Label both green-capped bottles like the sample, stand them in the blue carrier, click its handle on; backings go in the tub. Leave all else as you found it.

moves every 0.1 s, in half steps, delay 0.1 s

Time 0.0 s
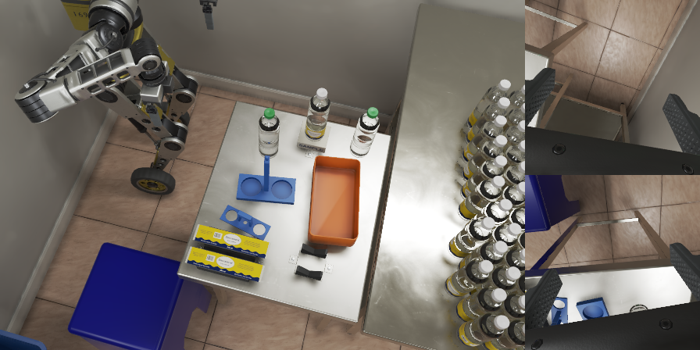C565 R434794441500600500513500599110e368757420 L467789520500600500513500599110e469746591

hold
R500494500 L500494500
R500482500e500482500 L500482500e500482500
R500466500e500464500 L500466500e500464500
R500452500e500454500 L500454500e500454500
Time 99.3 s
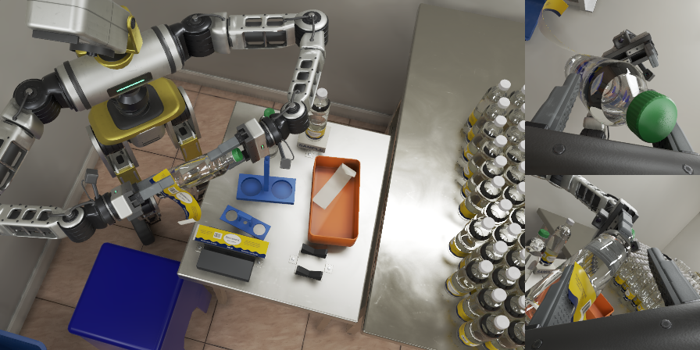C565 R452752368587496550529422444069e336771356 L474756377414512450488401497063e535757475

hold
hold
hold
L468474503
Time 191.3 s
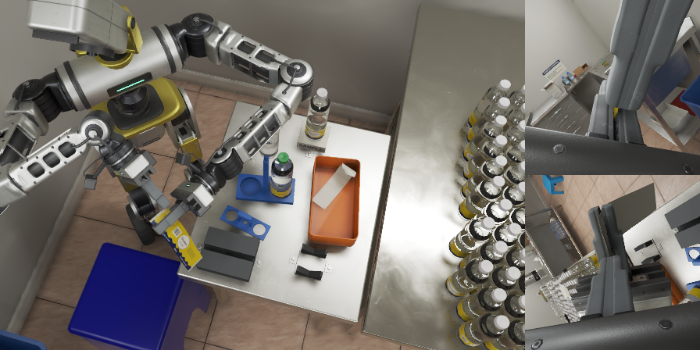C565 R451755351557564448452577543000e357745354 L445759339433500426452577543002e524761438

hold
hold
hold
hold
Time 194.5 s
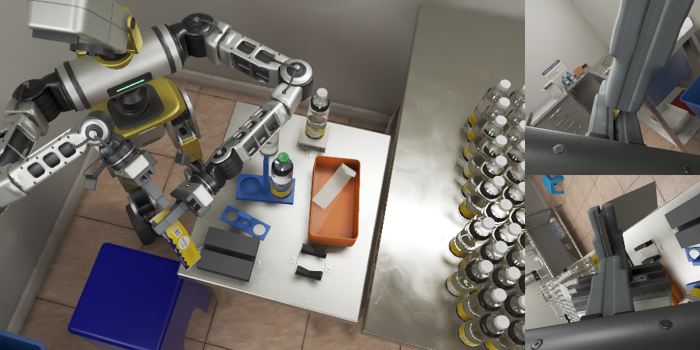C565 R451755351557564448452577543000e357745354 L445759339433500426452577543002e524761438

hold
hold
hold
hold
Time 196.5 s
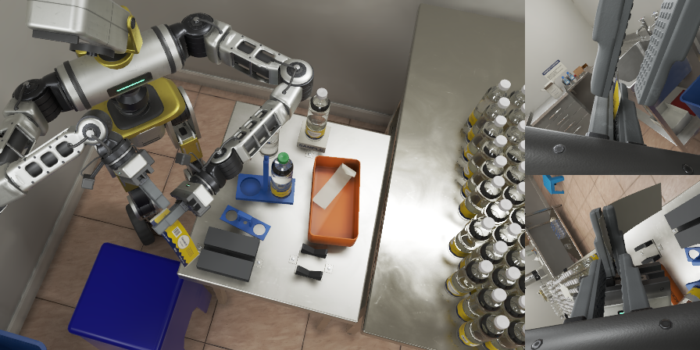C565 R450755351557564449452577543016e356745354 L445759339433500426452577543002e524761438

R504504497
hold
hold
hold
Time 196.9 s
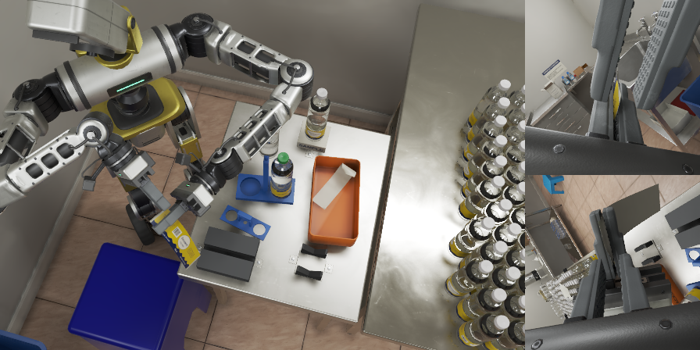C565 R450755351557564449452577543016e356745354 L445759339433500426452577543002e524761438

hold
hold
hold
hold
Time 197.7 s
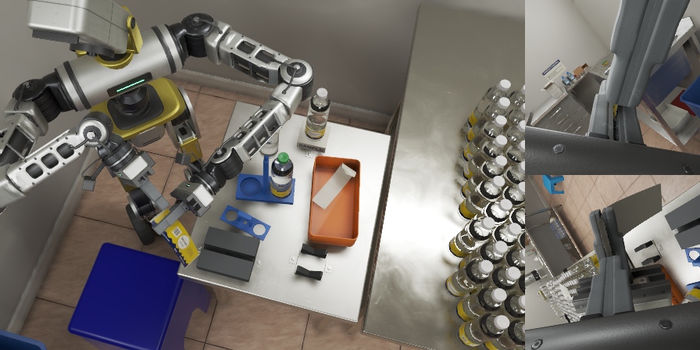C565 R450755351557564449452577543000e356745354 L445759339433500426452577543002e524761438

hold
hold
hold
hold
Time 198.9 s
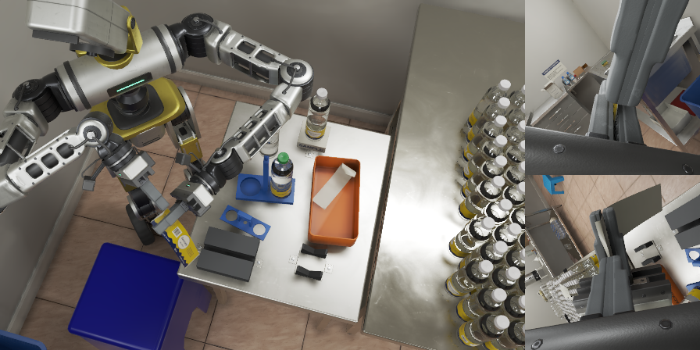C565 R450755351557564448452577543000e356745354 L445759339433500426452577543002e524761438

hold
hold
hold
hold
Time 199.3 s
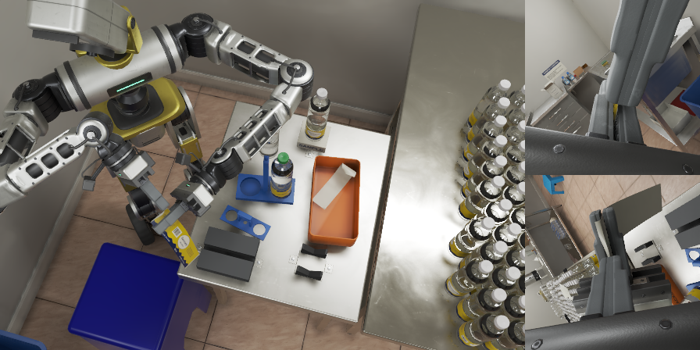C565 R450755351557564448452577543000e356745354 L445759339433500426452577543002e524761438

hold
hold
hold
hold
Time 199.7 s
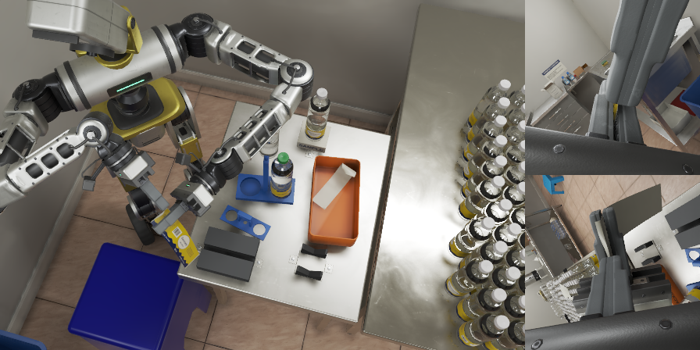C565 R450755351557564448452577543000e356745354 L445759339433500426452577543002e524761438

hold
hold
hold
hold
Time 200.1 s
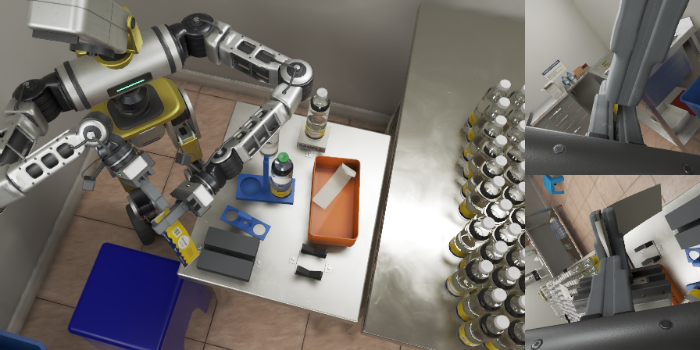C565 R450755351557564448452577543000e356745354 L445759339433500426452577543002e524761438

hold
hold
hold
hold
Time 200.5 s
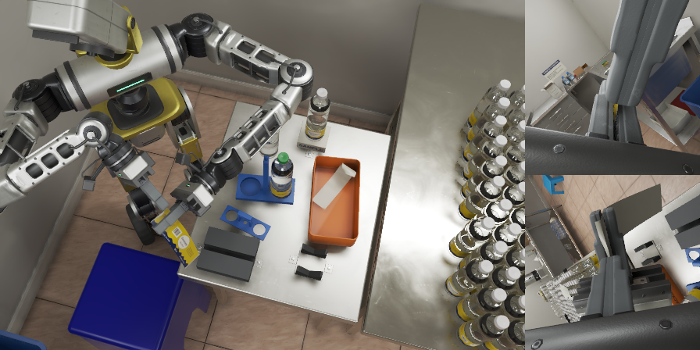C565 R450755351557564448452577543000e356745354 L445759339433500426452577543002e524761438

hold
hold
hold
hold
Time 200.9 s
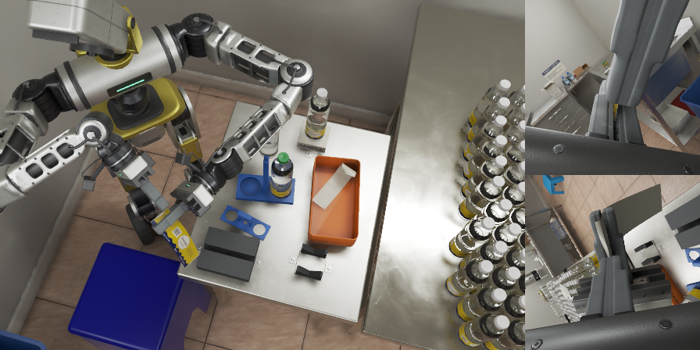C565 R450755351557564448452577543000e356745354 L445759339433500426452577543002e524761438

hold
hold
hold
hold
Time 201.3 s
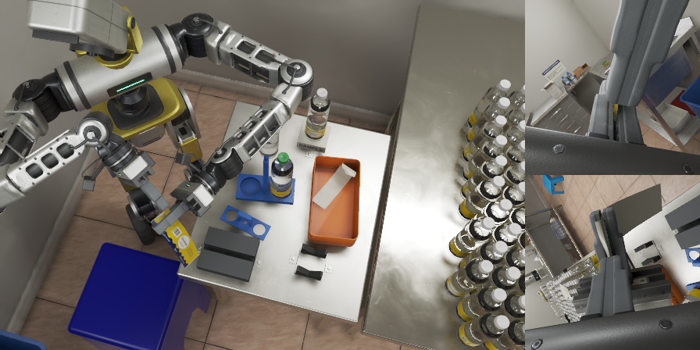C565 R450755351557564448452577543000e356745354 L445759339433500426452577543002e524761438

hold
hold
hold
hold
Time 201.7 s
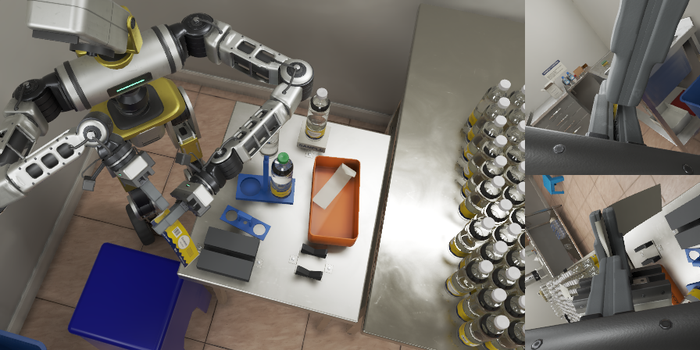C565 R450755351557564448452577543000e356745354 L445759339433500426452577543002e524761438

hold
hold
hold
hold
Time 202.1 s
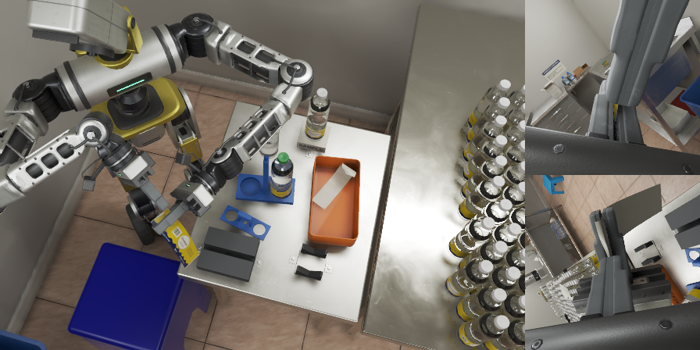C565 R450755351557564448452577543000e356745354 L445759339433500426452577543002e524761438

hold
hold
R498498502500500500516
R496496503
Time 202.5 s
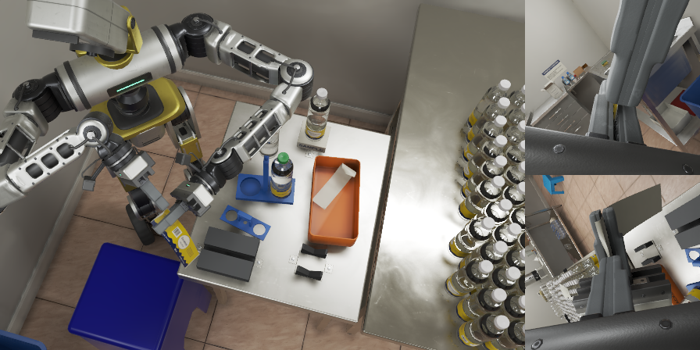C565 R450755351557564448452577543006e356745354 L445759339433500426452577543002e524761438

R495494505
R495494505
hold
hold
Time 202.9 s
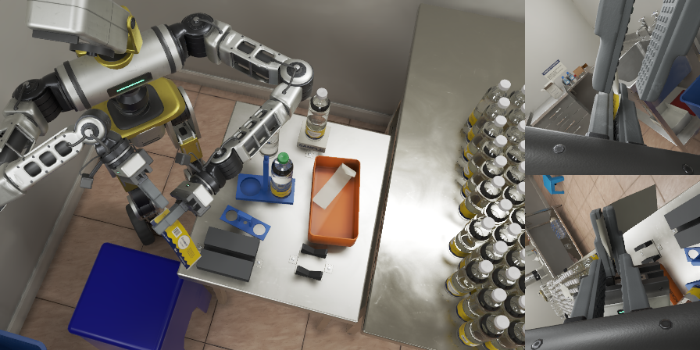C565 R449754352557564448452577543016e356745354 L445759339433500426452577543002e524761438

hold
hold
hold
hold
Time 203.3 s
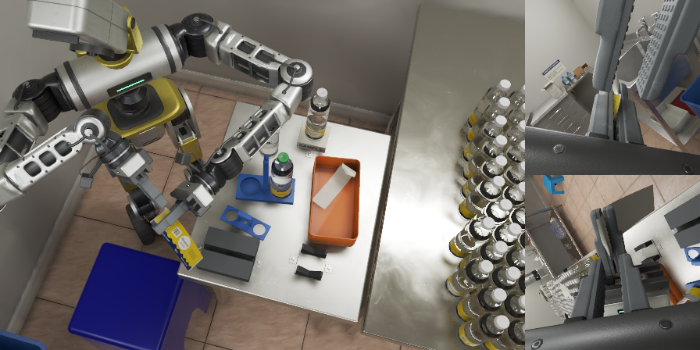C565 R449754352557564448452577543016e356745354 L445759339433500426452577543002e524761438

hold
R501502494500500500497
R500504490500500500497
R502506490
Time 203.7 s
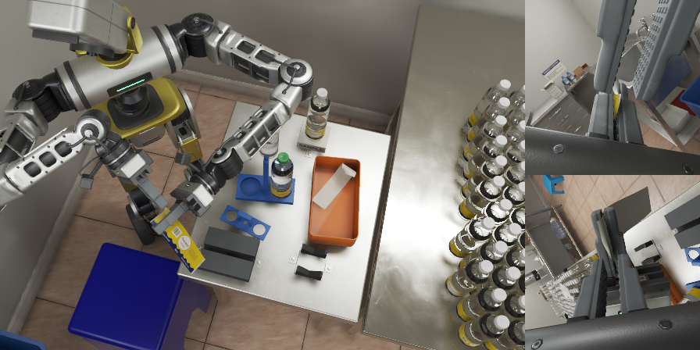C565 R449754351557564448452577542013e355745354 L445759339433500426452577543002e524761438

R505506493
R500506500
R495506505
hold
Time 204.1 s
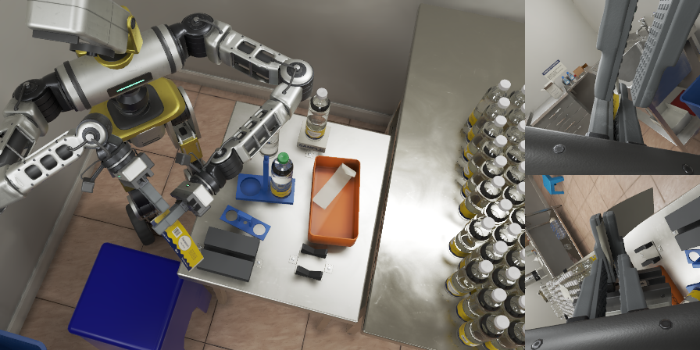C565 R449756350557564449452577543013e355746354 L445759339433500426452577543002e524761438

R498498500500500500487
hold
R502496498
hold
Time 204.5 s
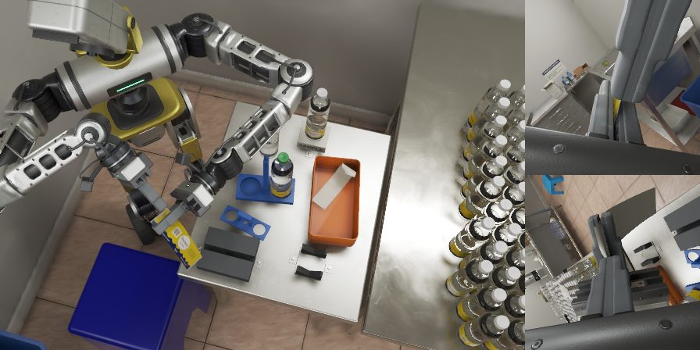C565 R449755350557564448452577543000e355746354 L445759339433500426452577543002e524761438

R502496500
R502498500
hold
hold
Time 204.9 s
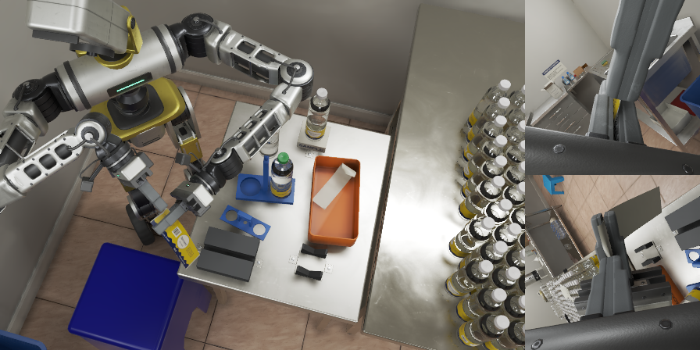C565 R449755350557564448452577543000e355746354 L445759339433500426452577543002e524761438

hold
hold
hold
hold
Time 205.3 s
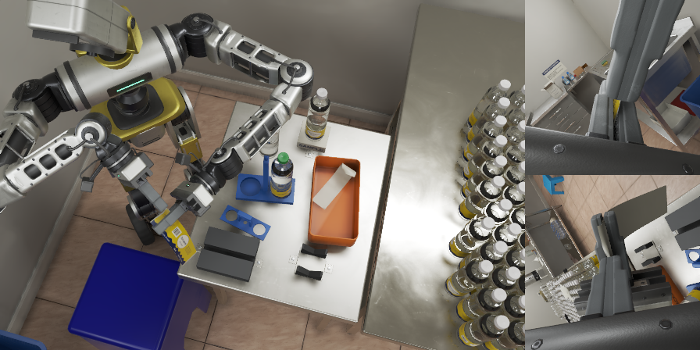C565 R449755350557564448452577543000e355746354 L445759339433500426452577543002e524761438

hold
hold
hold
hold
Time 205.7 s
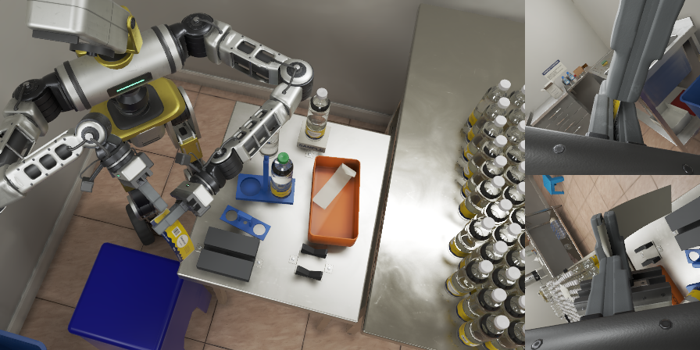C565 R449755350557564448452577543000e355746354 L445759339433500426452577543002e524761438

hold
hold
hold
hold
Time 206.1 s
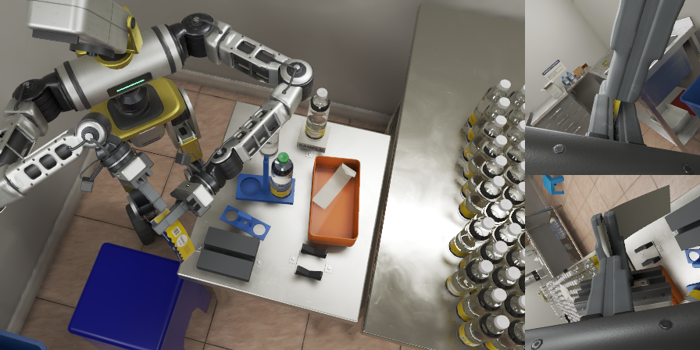C565 R449755350557564448452577543000e355746354 L445759339433500426452577543002e524761438

hold
hold
hold
hold
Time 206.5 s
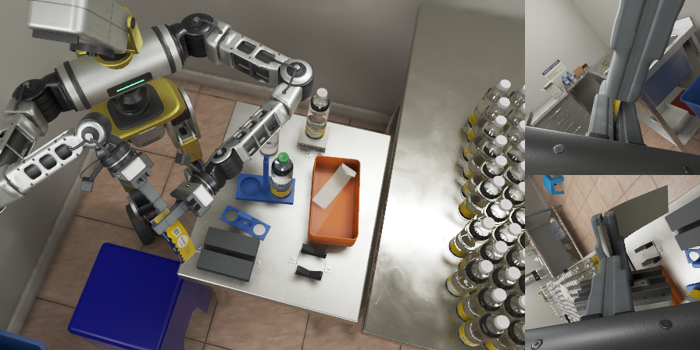C565 R449755350557564448452577543000e355746354 L445759339433500426452577543002e524761438

hold
hold
hold
hold
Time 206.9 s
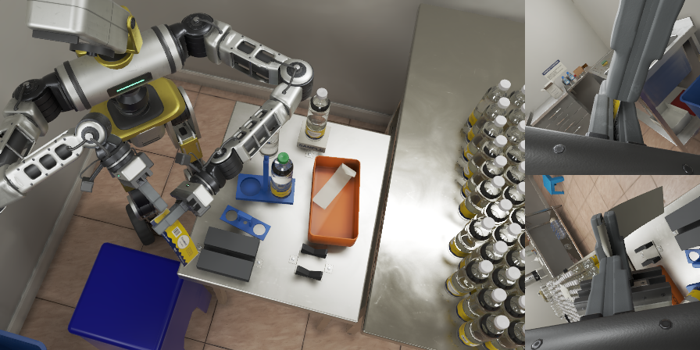C565 R449755350557564448452577543000e355746354 L445759339433500426452577543002e524761438

hold
hold
hold
hold
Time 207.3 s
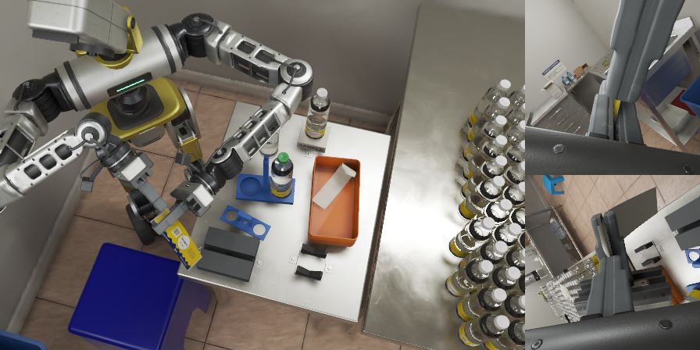C565 R449755350557564448452577543000e355746354 L445759339433500426452577543002e524761438

hold
hold
hold
hold
